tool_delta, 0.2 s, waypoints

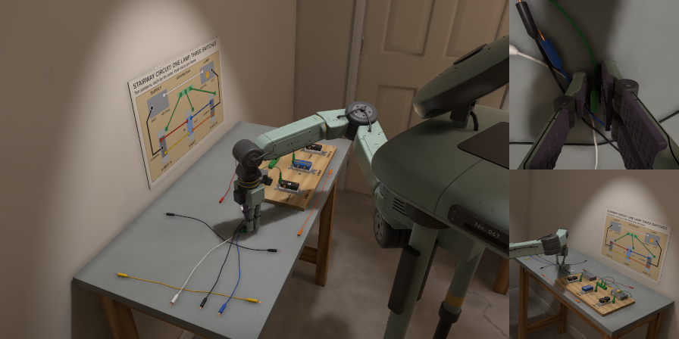R -33 801 950, 0 100 0, 64 0 -77, 15. Base. Camera 823, -1 54 84, 100 2 0

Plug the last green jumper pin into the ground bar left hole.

R494500504
